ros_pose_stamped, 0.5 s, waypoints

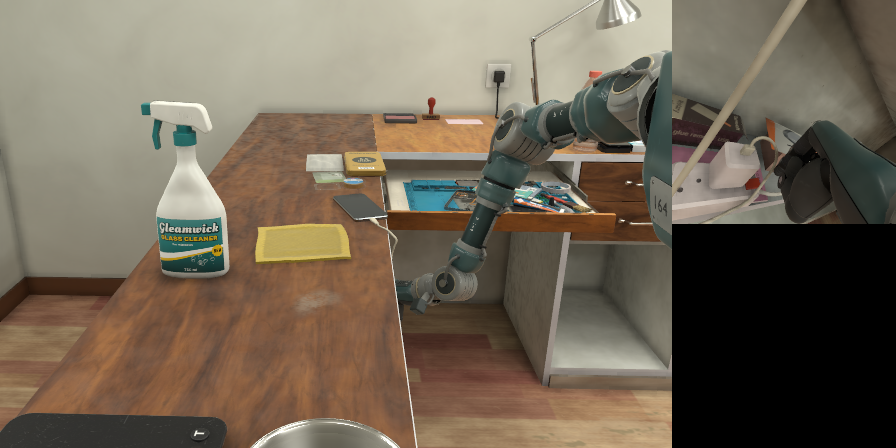R 411 -540 80, 35 -21 -91, 77 -49 41, 0, tips 21 44 80, 17 48 124, 6 44 74, -10 40 66, -22 38 60. Camera 461 655 759, 3 -94 -35, -100 -3 0
pose: {position: {x: 0.4113, y: -0.5403, z: 0.0805}, orientation: {x: 0.856, y: 0.473, z: 0.104, w: 0.182}}
gripper: {position: 0.0000}
thumb: {thumb_x: 0.0209, thumb_y: 0.0443, thumb_z: 0.0804}
index: {index_x: 0.0172, index_y: 0.0475, index_z: 0.1244}
middle: {middle_x: 0.0061, middle_y: 0.0439, middle_z: 0.0743}
ring: {ring_x: -0.0100, ring_y: 0.0400, ring_z: 0.0665}
little: {little_x: -0.0221, little_y: 0.0382, little_z: 0.0596}

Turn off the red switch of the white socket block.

pose: {position: {x: 0.4170, y: -0.5329, z: 0.0471}, orientation: {x: 0.856, y: 0.473, z: 0.104, w: 0.182}}
thumb: {thumb_x: 0.0208, thumb_y: 0.0444, thumb_z: 0.0802}
index: {index_x: 0.0171, index_y: 0.0473, index_z: 0.1245}
middle: {middle_x: 0.0061, middle_y: 0.0439, middle_z: 0.0745}
ring: {ring_x: -0.0098, ring_y: 0.0398, ring_z: 0.0670}
little: {little_x: -0.0221, little_y: 0.0382, little_z: 0.0595}
